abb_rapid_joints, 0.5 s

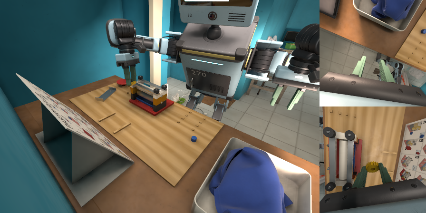R joints 138 52 -82 106 -77 92 -45, 526 -233 185, 13 19 -97, 97 16 16, 35. L joints 148 71 -85 123 -69 107 -123, 399 334 196, 0 0 -100, 2 -100 0, 39. Torso joints 265. Base. Camera 999 197 470, -72 -42 -55, -52 85 2
T_ROB_R: MoveAbsJ [138.1,52.4,-81.9,105.6,-77.5,91.9,-44.9], vmax, fine, tool0;
T_ROB_R: g_MoveTo 34.7;
T_ROB_L: MoveAbsJ [148.2,71.1,-85.4,123.2,-68.9,107.3,-123.4], vmax, fine, tool0;
T_ROB_L: g_MoveTo 38.9;
Set_torso [264.6];
Set_base [0.0,0.0,0.0];

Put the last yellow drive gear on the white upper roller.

T_ROB_R: MoveAbsJ [130.4,84.5,-72.7,114.4,-56.3,82.7,-60.0], vmax, fine, tool0;
T_ROB_R: g_MoveTo 19.8;
Set_base [0.0,0.1,0.0];
